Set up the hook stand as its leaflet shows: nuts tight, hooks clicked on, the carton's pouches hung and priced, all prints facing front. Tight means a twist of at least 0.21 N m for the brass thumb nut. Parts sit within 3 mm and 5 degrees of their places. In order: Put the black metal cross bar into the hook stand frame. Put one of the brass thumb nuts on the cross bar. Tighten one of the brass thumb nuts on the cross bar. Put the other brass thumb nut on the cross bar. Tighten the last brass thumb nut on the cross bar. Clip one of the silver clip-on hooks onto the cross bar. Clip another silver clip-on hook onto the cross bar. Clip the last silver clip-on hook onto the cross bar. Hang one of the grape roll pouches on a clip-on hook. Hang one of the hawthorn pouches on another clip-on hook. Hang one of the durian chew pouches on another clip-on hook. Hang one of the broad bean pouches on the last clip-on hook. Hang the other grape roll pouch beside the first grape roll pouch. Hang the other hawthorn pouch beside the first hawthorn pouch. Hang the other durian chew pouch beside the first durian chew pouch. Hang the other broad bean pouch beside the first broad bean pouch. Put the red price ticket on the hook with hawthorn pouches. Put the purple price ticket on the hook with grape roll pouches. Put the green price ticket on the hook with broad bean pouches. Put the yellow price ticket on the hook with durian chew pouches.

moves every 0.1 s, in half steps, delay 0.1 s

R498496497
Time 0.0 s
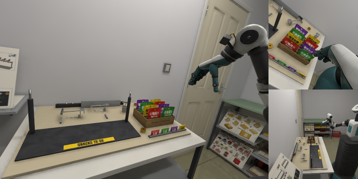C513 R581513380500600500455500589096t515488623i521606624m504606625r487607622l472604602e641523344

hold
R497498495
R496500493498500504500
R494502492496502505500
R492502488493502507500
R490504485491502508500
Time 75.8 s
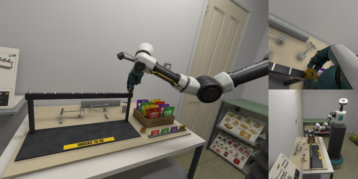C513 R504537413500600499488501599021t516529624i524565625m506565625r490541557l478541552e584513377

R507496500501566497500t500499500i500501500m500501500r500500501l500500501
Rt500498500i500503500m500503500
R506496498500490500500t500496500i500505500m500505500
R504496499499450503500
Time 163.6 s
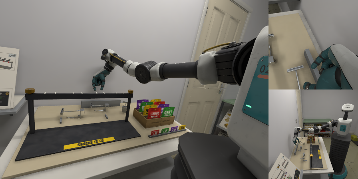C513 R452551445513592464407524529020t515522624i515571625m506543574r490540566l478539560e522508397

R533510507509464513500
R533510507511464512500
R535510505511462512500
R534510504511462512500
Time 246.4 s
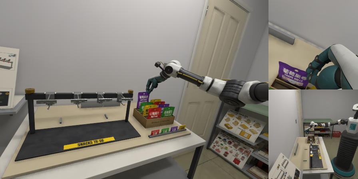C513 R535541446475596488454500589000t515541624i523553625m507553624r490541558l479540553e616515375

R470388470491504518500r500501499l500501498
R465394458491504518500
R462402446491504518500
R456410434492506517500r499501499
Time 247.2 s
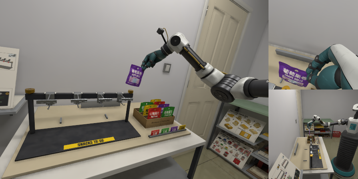C513 R517505424453586480461500592000t515541624i523553625m507553624r490542556l478541551e606511376

R443466401497502509500
R441474397498502508500
R440482396499502506500
R440488393501502504500
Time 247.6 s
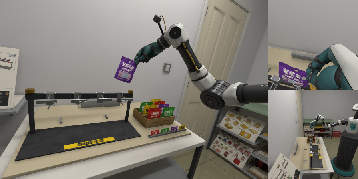C513 R505498405447582479462499592000t515541624i523553625m507553624r490542556l478541551e593518370

R440496393502500503500
R442504395502500503500
R443510396504500502500
R444516398
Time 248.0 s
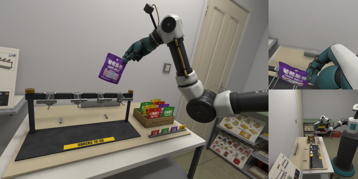C513 R494498386445581480463497593000t515541624i523553625m507553624r490542556l478541551e571527353

R441522397506498498500i499491497r500501500
R441528397505498497500
R442536402507498496500
R439542406509498496500
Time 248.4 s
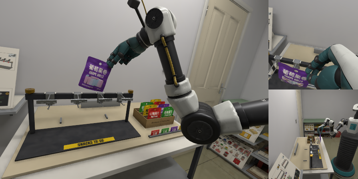C513 R481504363446583483462494592000t515541624i525552626m507554624r490543556l478541551e556532329

R437550410512498492500
R438556414513498491500
R437564424515496490500
R437574434516494487500
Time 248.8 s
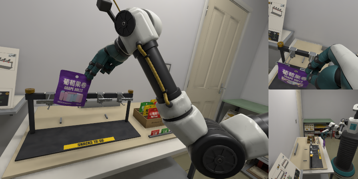C513 R468515346451587489460489591000t515541624i525552626m507554624r490543556l478541551e551535307

R436584451519492482500
R439590473523492480500
R443590502523492480500
R451582528519492482500
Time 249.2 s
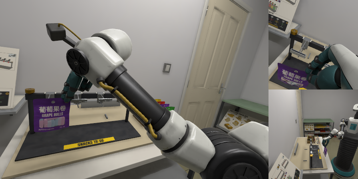C513 R455534338464593500453482586000t515541624i525552626m507554624r490543556l478541551e550535296

R458552552514492488500
R464522565508494497500
R472500562502492503500
R477498552501486504500
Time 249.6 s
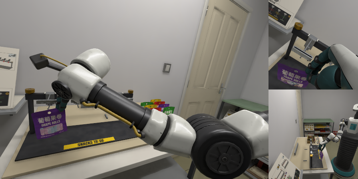C513 R446544349471595506447479582000t515541624i525552626m507554624r490543556l478541551e547530302

R481498537501482504500
R483500521499480506500
R483506507499484506500t503517493i497493497m498492496
R481506501496490505500
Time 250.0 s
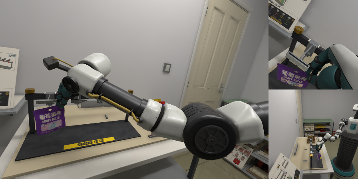C513 R442545355468595501438478575000t515541624i525552626m507554624r490543556l478541551e546526309

R489502498498494504500
Rt503516494i498491497m500493497
R503496498
hold
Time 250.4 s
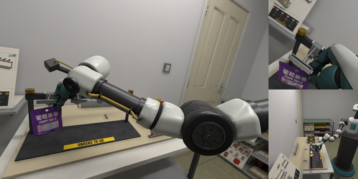C513 R440546355466594499435477573000t516541624i524553626m506554625r490543556l478541551e546525310

hold
R501496502499504498500
R499494506497506499500
R498494508496506498500
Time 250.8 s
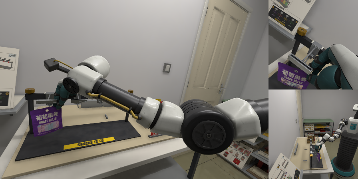C513 R440546355466594499436478573000t516541624i524553626m506554625r490543556l478541551e545525310

R498494508498506497500
R499494506499506498500
R501498504499506498500
R497502507500508500500
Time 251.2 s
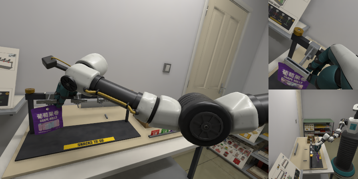C513 R439546357468595499439480577000t516541624i524553626m506554625r490543556l478541551e544521311

R495502511503510501500
R497504509507512503500
R498502508507514507500
R499504506508516512500
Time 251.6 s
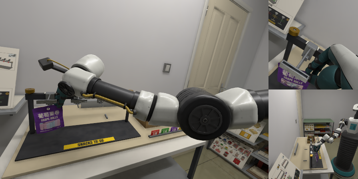C513 R438547360467594503445478581000t516541624i524553626m506554625r490543556l478541551e542518312

R499502506510518515500
R499500506513516516500
R499500506517512515500
R498500508521508513500
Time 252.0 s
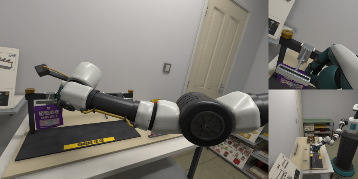C513 R436548363459590515458467584000t516541624i524553626m506554625r490543556l478541551e543520310

R497502509521504513500
R497500509517502511500
R499504506512500507500
hold
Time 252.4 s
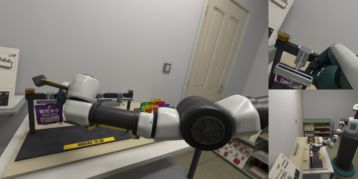C513 R435549365453584527463453580000t516541624i524553626m506554625r490543556l478541551e544523310

R503498498
hold
hold
hold
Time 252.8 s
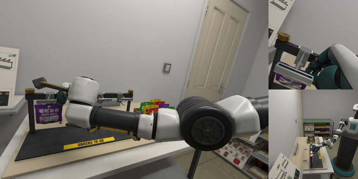C513 R435550365452583528463452580000t516541624i524553626m506554625r490543556l478541551e545523311

Rt501508497i499495498m500496498
Rt500499500i500499500m500499500
Rt500498500i500502500m500502500
Rt500497500i500506501m500504500
hold
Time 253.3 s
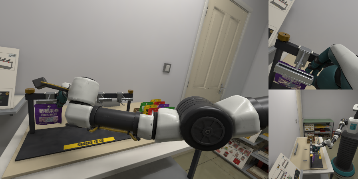C513 R435550365452583528463452580000t516539624i525554627m506554625r490543556l478541551e545523311

Rt500498500i500502500m500502500
Rt500499500m499500500
Rm500499500
hold
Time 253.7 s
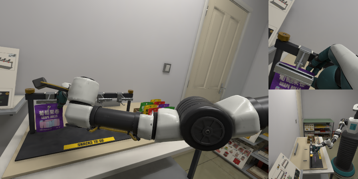C513 R435550365452583528463452580006t516537624i525558627m506558625r490543556l478541551e545523311

hold
hold
hold
hold
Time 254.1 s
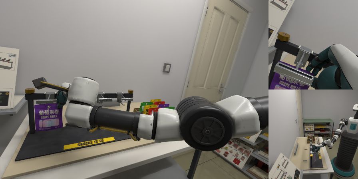C513 R435550365452583528463452580005t516537624i525557627m506557625r490543556l478541551e545523311

hold
hold
hold
R503480498
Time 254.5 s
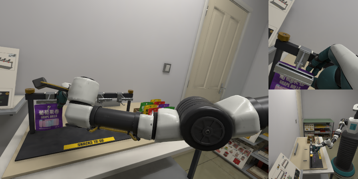C513 R435550365452583528463452580005t516537624i525557627m506557625r490543556l478541551e545523311

R506462498
R513438498i499502499r500499502l500499501
R525426505t500495500i499506499m500505500r500498503l500499503
R541424533501496502500t500494500m500507500r500497504l501498506
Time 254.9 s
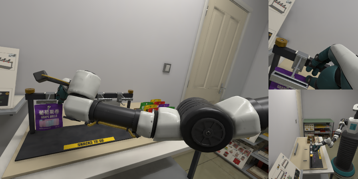C513 R436544366452583528463452580005t516537624i524558626m506557625r490543557l478541551e545524310

R557436563501492502500r500499506
R567448583500490500500t499497500
R572456586502490499500r500500504l500500503
R575466587501490497500l500500502
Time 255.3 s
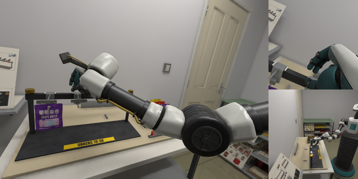C513 R446531377450583526460452578017t515531624i524563626m506563625r490541563l479539557e550530316

R576474584499490498500r500500502l500500502
R578480585499492498500
R581488585498492497500r500500501
R581494585498492497500
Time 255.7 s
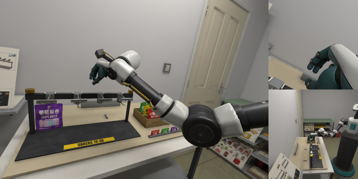C513 R461526395449583522454452575018t515530624i524563626m506564625r490541566l478539559e559535331

R584498586498494497500
R585506580497494495500
R587512579496494493500
R586516578494494494500
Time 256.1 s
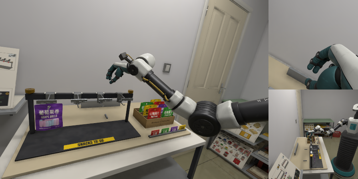C513 R475526410450585519450455574018t515530624i524563626m506564625r490540566l478539559e574536348

R586520575493496493500
R587524572492496491500
R589530568492498491500
R591536564489498491500
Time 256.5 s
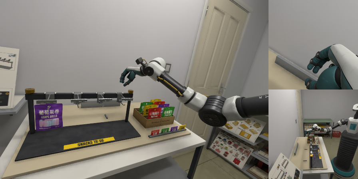C513 R495532428455588512444461573018t515530624i524563626m506564625r490540566l478539559e591532362

R594540558487498487500
R592544544482500483500
R591548528478502478500
R572542495476504478500
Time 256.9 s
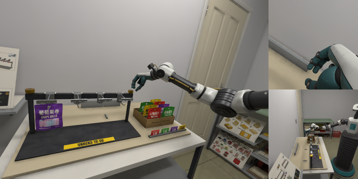C513 R511539439461592505441471575018t515530624i524563626m506564625r490540566l478539559e607524371

R552530470474506476500
R525516459478506481500
R510504462484504487500
R502500474
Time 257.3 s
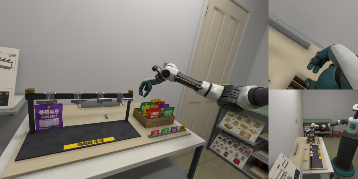C513 R525548438475596489441494580018t515530624i524563626m506564625r490540566l478539559e614520373

R501498487
hold
hold
B499500499
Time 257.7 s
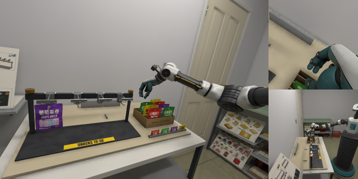C513 R526549434479597485442500581018t515530624i524563626m506564625r490540566l478539559e614520373

B495496489
B488490473
B481486459
B479484454
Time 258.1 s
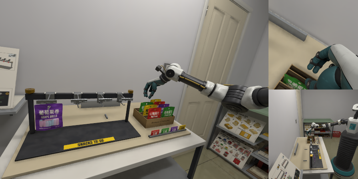C513 R537549439479597486446500584018t515530624i524563626m506564625r490540566l478539559e621520374

B481486460
B488490474
hold
hold
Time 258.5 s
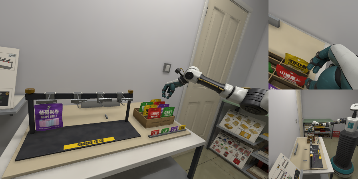C513 R567548450476596488454500589018t515530624i524563626m506564625r490540566l478539559e643520377

hold
hold
hold
hold
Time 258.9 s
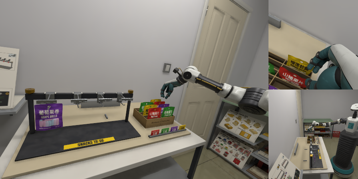C513 R564549449477597488454500589018t515530624i524563626m506564625r490540566l478539559e643520376

hold
hold
hold
R497502495
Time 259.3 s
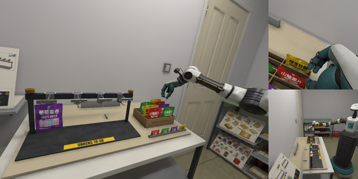C513 R565549449477597488454500589018t515530624i524563626m506564625r490540566l478539559e643520377

R496506493
hold
hold
hold
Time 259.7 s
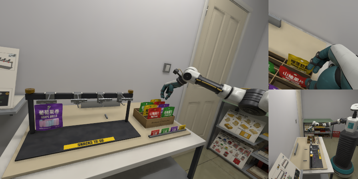C513 R564550449477597488454500589018t515530624i524563626m506564625r490540566l478539559e642521376

R503512498
R506528498
R506536498
R502530499
R501518497
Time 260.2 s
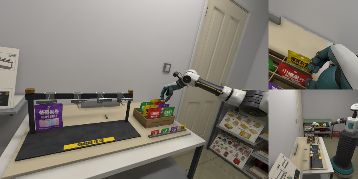C513 R564555449477597488454500589018t515530624i524563626m506564625r490540566l478539559e643523375

hold
hold
Rt500505500i500494500m500495500
hold
